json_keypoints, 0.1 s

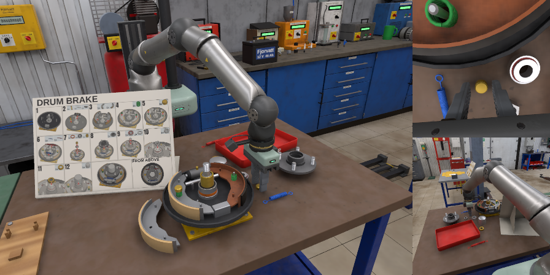R 695 184 18, -1 0 -100, -100 1 1, 31. Camera 1232 -169 487, -84 31 -44, 37 93 -6
{"arm": {"points": [695.6, 184.4, 137.9, 720.3, 183.9, 17.8, 669.4, 184.1, 18.1]}}

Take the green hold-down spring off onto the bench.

{"arm": {"points": [695.4, 183.3, 160.9, 720.3, 182.9, 40.8, 669.4, 183.1, 41.1]}}
